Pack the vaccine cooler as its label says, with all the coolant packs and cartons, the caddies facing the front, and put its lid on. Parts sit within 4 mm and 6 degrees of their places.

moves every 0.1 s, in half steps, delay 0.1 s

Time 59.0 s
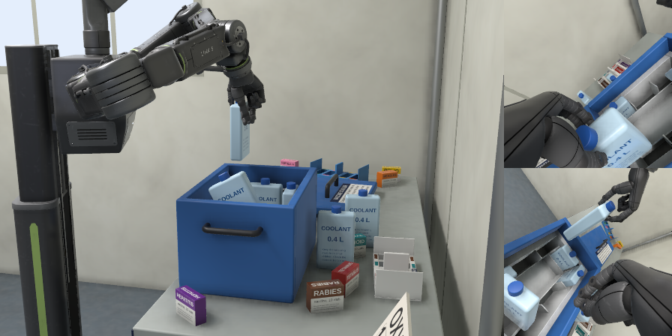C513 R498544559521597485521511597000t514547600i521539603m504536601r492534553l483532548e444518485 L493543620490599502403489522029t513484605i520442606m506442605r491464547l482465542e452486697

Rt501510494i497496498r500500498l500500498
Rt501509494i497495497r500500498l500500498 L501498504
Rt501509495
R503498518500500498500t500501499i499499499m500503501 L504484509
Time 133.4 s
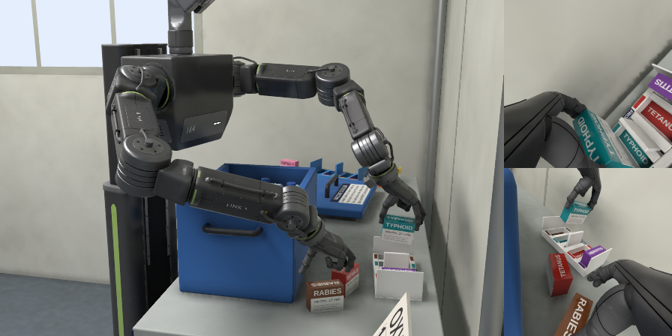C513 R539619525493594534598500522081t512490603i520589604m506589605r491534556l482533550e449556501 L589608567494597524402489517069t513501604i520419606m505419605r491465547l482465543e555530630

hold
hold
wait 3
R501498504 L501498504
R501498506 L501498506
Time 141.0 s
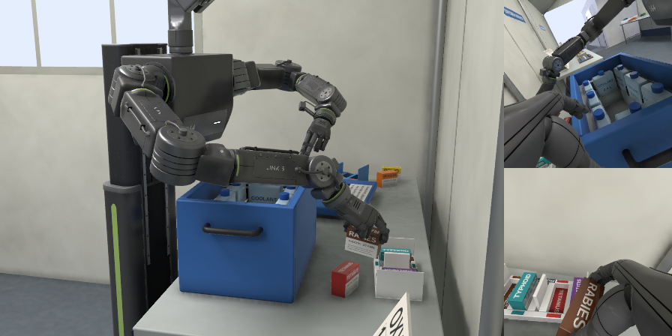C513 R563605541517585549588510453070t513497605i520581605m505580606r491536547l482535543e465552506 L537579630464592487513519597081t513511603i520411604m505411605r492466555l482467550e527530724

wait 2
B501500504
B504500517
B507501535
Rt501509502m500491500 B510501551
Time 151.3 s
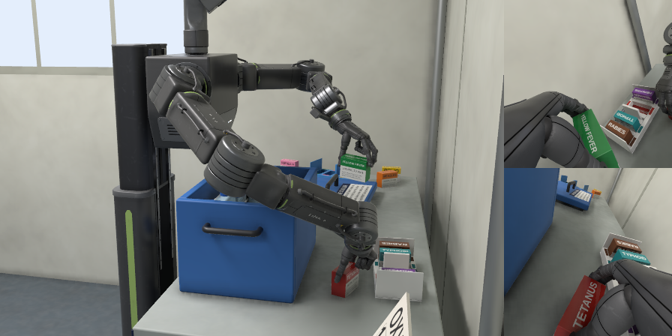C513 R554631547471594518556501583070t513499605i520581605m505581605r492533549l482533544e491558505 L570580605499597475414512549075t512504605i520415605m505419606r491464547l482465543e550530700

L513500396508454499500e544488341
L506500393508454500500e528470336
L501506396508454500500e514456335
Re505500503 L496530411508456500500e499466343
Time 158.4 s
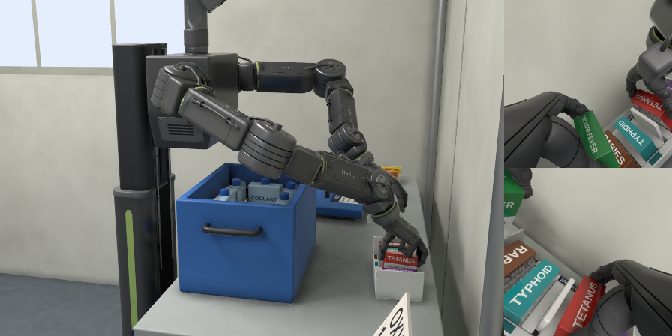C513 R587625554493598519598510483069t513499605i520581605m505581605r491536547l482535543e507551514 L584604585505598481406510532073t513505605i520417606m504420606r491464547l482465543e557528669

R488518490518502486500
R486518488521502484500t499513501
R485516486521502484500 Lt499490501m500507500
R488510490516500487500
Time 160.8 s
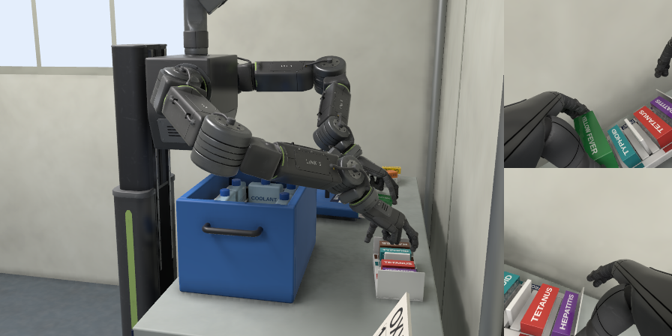C513 R574609534514594532591501458081t512489603i520589604m506589605r491534553l482533548e482545496 L575599575510598483401512509073t512505605i520417606m505421606r491464547l482465543e555529653

R482532479l501500501 L491534496500488498500
Rr500500501
R496504501500502500500
hold
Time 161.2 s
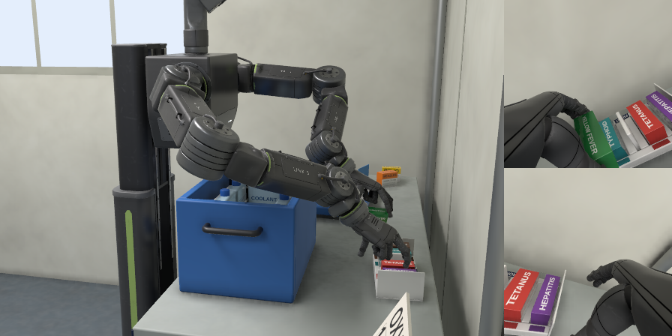C513 R571615529516594530587500451081t512489603i520589604m506589605r491534555l482533550e480547495 L573605574512598483401513502073t512505605i520417606m505421606r491464547l482465543e554532649

hold
B500501501
B501507508
B502518521
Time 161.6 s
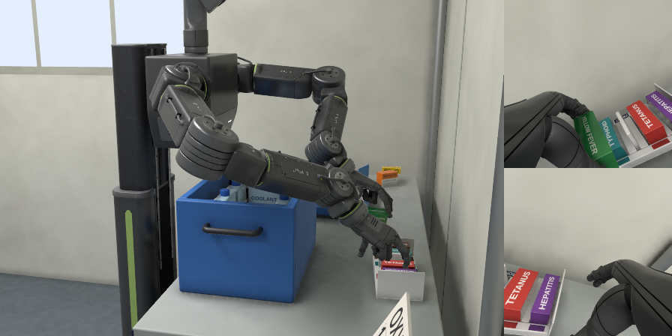C513 R571615529516594530587501451081t512489603i520589604m506589605r491534555l482533550e481547497 L573605574513598484401513502073t512505605i520417606m505421606r491464547l482465543e554532651

B503531535
B504543549
B505553560
B505560567
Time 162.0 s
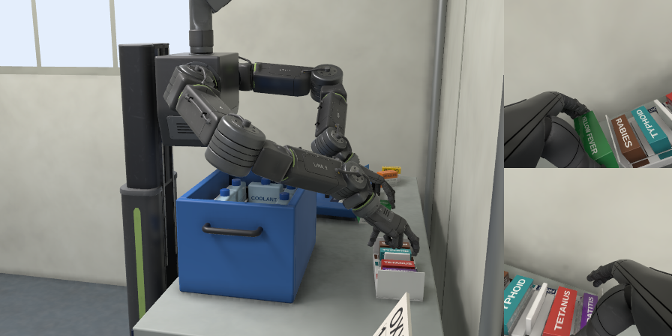C513 R583615552513594532592501460081t512489603i520589604m506589605r491534555l482533550e496547511 L581605597514598485401513493073t512505605i520417606m505421606r491464547l482465543e555532671

B504563570
B504563571
B504560569
Lt499489502i500503501m501506500 B504555562
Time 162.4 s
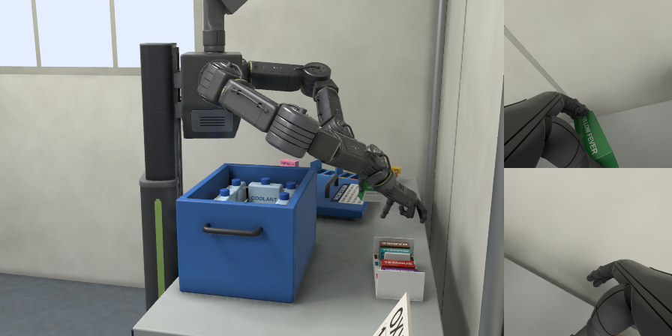C513 R601615607506594533598501479081t512489603i520589604m506589605r491534555l482533550e524547547 L590605650517598488405513472073t512505605i520417606m505421606r491464547l482465543e549532717

B504547553
B504536541
B503523527
B501510512
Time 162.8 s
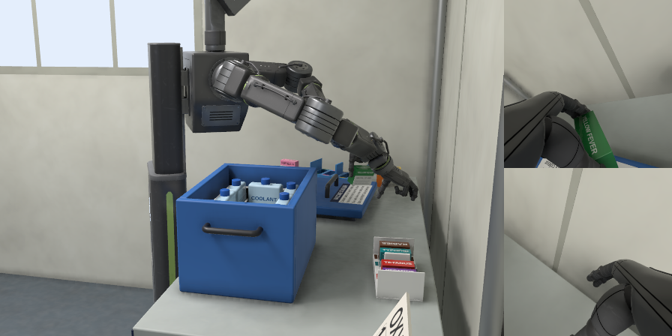C513 R607614655501594534600500497081t512489603i520589604m506589605r491534555l482533550e542547584 L589605696519598490411513457073t511504605i521416606m505420606r491464547l482465543e537532755

B503506509
Lt501490502m500507500 B509513518
B517525534
B524535548
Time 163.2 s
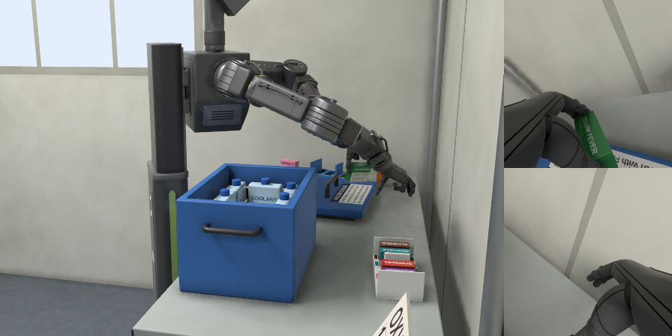C513 R610615664499594535600500501081t512489603i520589604m506589605r491534555l482533550e550547595 L589605704519598493413514453074t512504605i521416606m506420606r491464547l482465543e534533766

B529544559
B532550566
B533553571
B533554572
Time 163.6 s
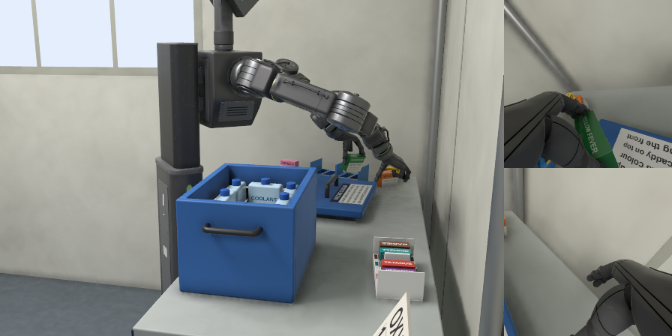C513 R617615717493594533598501519081t512489603i520589604m506589605r491534555l482533550e571547638 L590605752520598495423513437074t512504605i521416606m505420606r491464547l482465543e524532802

B533552570
Lt502490501 B531548565
B526541556
B521533544
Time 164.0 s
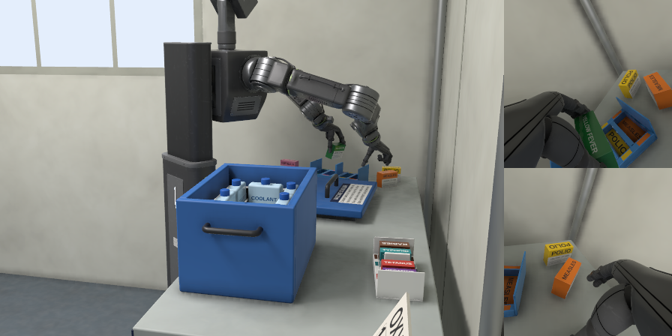C513 R614615767487594531593501537081t512489603i520589604m506589605r491534555l482533550e582547674 L581605797521598499436513425073t512504605i521416606m505420606r491464547l482465543e510532829

B515522531
B508511517
hold
hold
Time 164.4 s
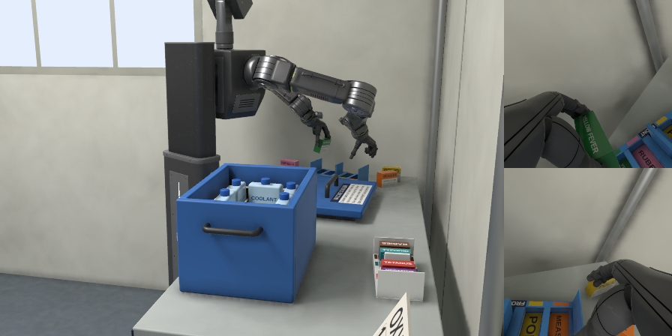C513 R608614794484594530589501546081t512489603i520589604m506589605r491534555l482533550e586547698 L572605821521598501443513419073t514504605i521416606m505421606r491464547l482465543e499532846

Lt499489502
hold
hold
hold
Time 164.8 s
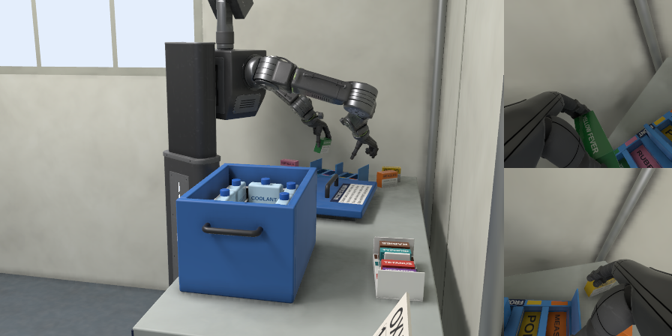C513 R609615793484594530589501546081t512489603i520589604m506589605r491534555l482533550e586547698 L573605819521598501443513419073t513504605i521416606m505421606r491464547l482465543e499532845

hold
hold
R511492502500510500500 L499514496
R526486507500520500500 L501532496502502498500
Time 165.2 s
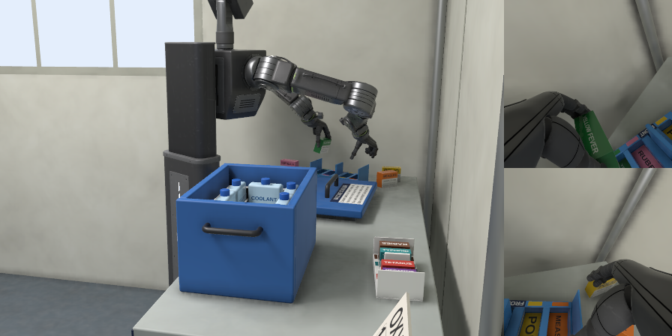C513 R609615793484594530589501546081t512489603i520589604m506589605r491534555l482533550e586547699 L573605819521598501443513419073t513504605i521416606m505420606r491464547l482465543e499533845

R547484512500530500500 L501548494501502496500
R562486515500538498500 L499558496501502496500
R570492517500542498500 L495564495e507542482
R575496519500546498500 L489566496e503542485
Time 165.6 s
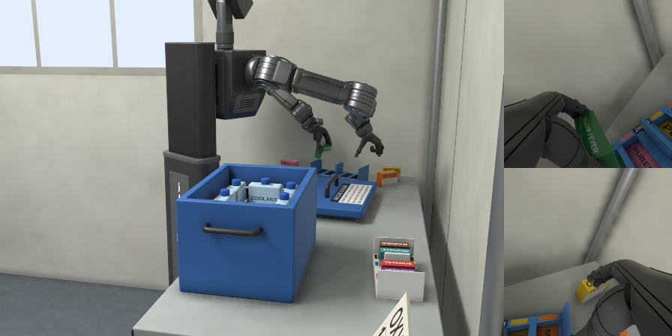C513 R618613795490594532596501529081t512489603i520589604m506589605r491534555l482533550e587548704 L574614819522597502443514419073t513504605i521416606m505420606r491464547l482465543e500540843

R577500518500546498500 L489554498e502534487
R574504517500546498500 L492540500e499528492
R572510517502546498500 L496524501e499518494
R566520516502544498500 L498514500e503510493
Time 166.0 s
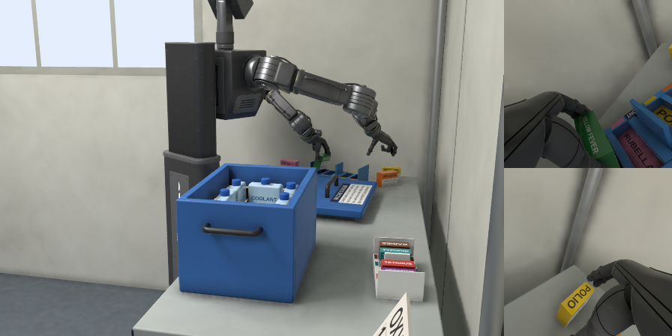C513 R630613798498594534600501505081t512489603i520589604m506589605r491534555l482533550e588550712 L573623818522597502443515419073t513504605i521416606m505420606r491464547l482465543e500544842

R551526511500538498500 L502506500
R532528508500530498500 L506504501
R515520503 L506502501
L504504501500500498500
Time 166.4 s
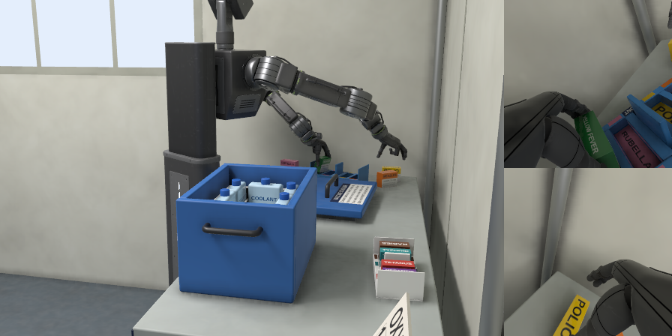C513 R640617801506594534598500482081t512489603i520589604m506589605r491534555l482533550e587554722 L573625818522597502443515419073t513504605i521416606m505420606r491464547l482465543e501546841

L500508500499500494500
L494514501498500490500
L488518502497500482500e478532512
L482518503496498476500e465548519
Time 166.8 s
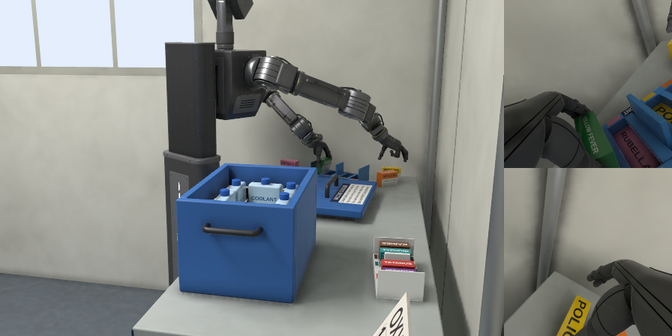C513 R641619801507594534598500479081t512489603i520589604m506589605r491534555l482533550e586555724 L574627819526597501443516419073t513504605i521416606m505420606r491464547l482465543e499549841

L478518502494498471500e453560523
L476516502494498471500e451560521
L482512501496500478500e464544513
hold
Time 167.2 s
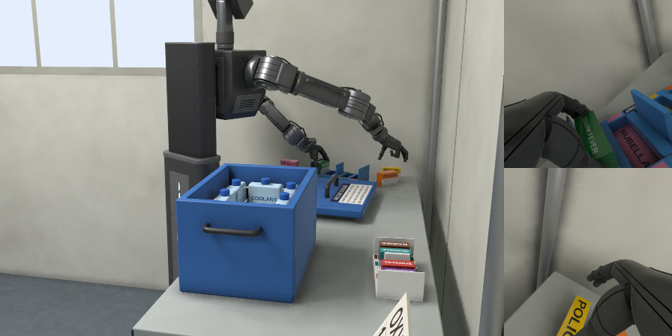C513 R641619801507594534598500479081t512489603i520589604m506589605r491534555l482533550e586555724 L572630819539592499447522418073t513504605i521416606m505420606r491464547l482465543e494556844

hold
hold
hold
hold
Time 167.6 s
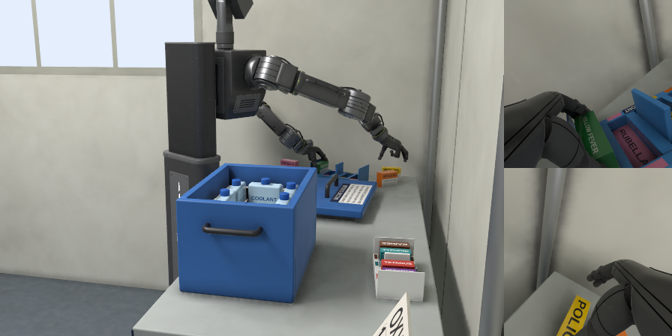C513 R641619801508594534598500479081t512489603i520589604m506589605r491534555l482533550e586555724 L571630819544590498448524418073t513504605i521416606m505420606r491464547l482465543e491559844

hold
R496496501
R496496503
hold
R498496500
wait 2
R496514499 Lt501495501i500502500m500503500
